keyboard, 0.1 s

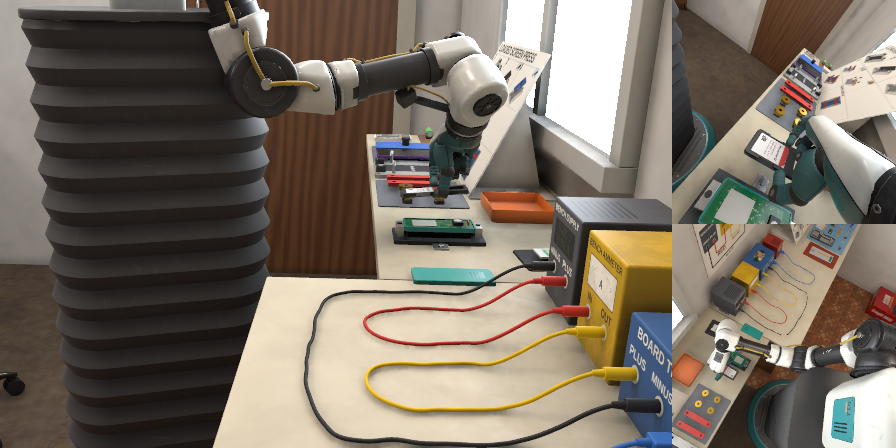R 174 310 1126, -10 99 2, 0 -2 100, 25, tips 17 19 108, 17 74 108, 6 45 63, -10 43 56, -21 41 51. Base. Camera 1144, 1 31 95, 100 -2 0

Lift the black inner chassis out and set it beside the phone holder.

> f9 w7 x15
